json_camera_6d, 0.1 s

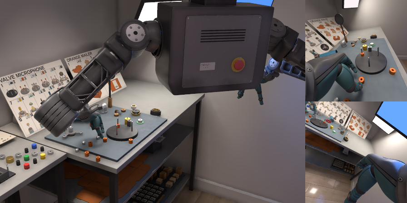R 476 -11 1625, -3 93 37, -73 -27 62, 96, tips 15 -12 123, 21 106 124, 4 106 125, -13 107 122. L -226 141 1489, 32 87 37, 5 37 -93, 21, tips 15 -22 124, 15 -72 125, 7 -43 74, -10 -40 66. Base. Camera 738, 3 -93 -37
{"right": {"position": [0.476, -0.011, 1.625], "rotation": [-0.678, 0.249, -0.691, -0.734, -0.273, 0.622], "gripper": 0.096, "thumb": [0.015, -0.012, 0.123], "index": [0.021, 0.106, 0.124], "middle": [0.004, 0.106, 0.125], "ring": [-0.013, 0.107, 0.122]}, "left": {"position": [-0.226, 0.141, 1.489], "rotation": [0.945, -0.317, -0.079, 0.047, 0.372, -0.927], "gripper": 0.021, "thumb": [0.015, -0.022, 0.124], "index": [0.015, -0.072, 0.125], "middle": [0.007, -0.043, 0.074], "ring": [-0.010, -0.040, 0.066]}, "base": [0.000, 0.000, 0.000]}

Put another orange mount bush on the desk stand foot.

{"right": {"position": [0.476, -0.011, 1.625], "rotation": [-0.678, 0.249, -0.691, -0.734, -0.273, 0.622], "gripper": 0.096, "thumb": [0.015, -0.012, 0.123], "index": [0.021, 0.106, 0.124], "middle": [0.004, 0.106, 0.125], "ring": [-0.013, 0.107, 0.122]}, "left": {"position": [-0.224, 0.149, 1.492], "rotation": [0.948, -0.308, -0.082, 0.039, 0.367, -0.929], "gripper": 0.021, "thumb": [0.015, -0.021, 0.124], "index": [0.015, -0.072, 0.125], "middle": [0.007, -0.043, 0.075], "ring": [-0.010, -0.040, 0.066]}, "base": [0.000, 0.000, 0.000]}
